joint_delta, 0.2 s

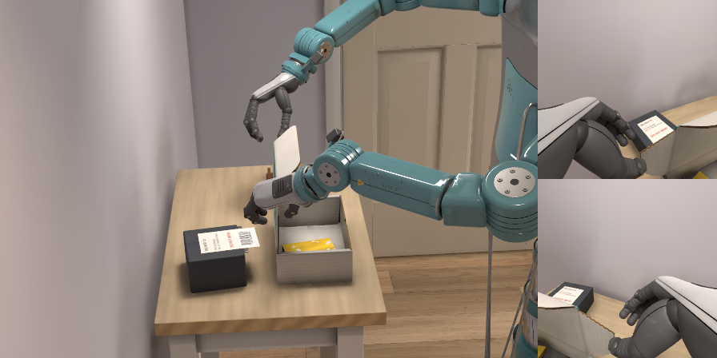R joints 88 55 -102 91 80 -24 57, 584 -214 1014, 3 57 -82, 100 -6 0, 30, tips 15 24 124, 21 69 126, 4 69 125. L joints 65 40 -64 84 69 -44 46, 601 131 1014, -3 -57 -82, -100 6 -1, 30, tips 15 -25 125, 21 -69 125, 4 -70 125. Torso joints 375. Base. Camera 687 1530 1798, -5 -89 -45, -100 8 -4

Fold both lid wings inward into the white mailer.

R475485500504422517569499t500501500i500499500m500500500 L479486494503457521530499t500498500i500501500m500502500 B500500500
